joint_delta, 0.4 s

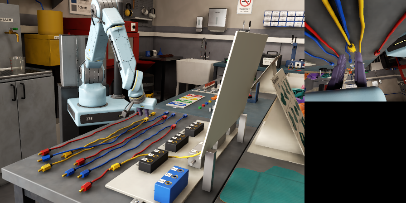R joints 5 36 15 118 10 55 -158, 435 130 45, -35 40 -85, -74 -67 -1, 19. Torso joints 521. Camera 1506 -349 393, -87 43 -24, 43 90 4

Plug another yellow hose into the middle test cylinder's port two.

R522541552521506422541499
